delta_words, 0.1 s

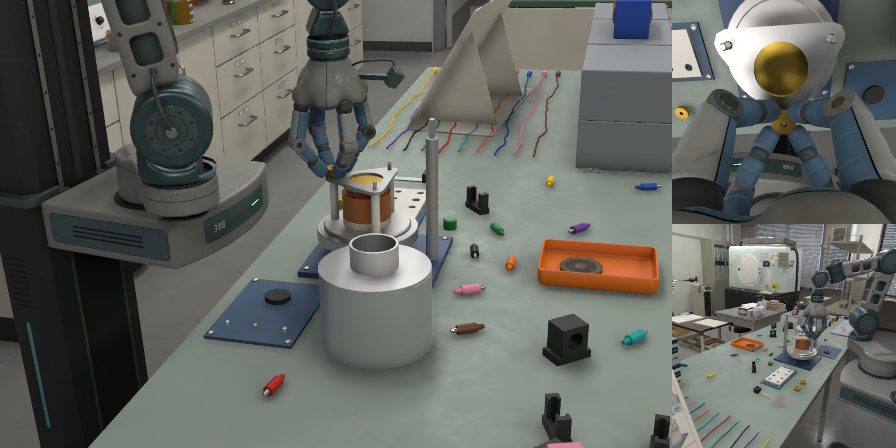R -21 419 1231, 0 100 0, -91 0 -42, 19, tips 0 -18 156, 18 0 156, 0 19 156, -20 0 156. Base. Camera 567, -2 39 92, 100 4 0

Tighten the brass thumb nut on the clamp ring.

R up 1 cw 1 close 15t500514493i479499488m500476486r524499486 B500500500
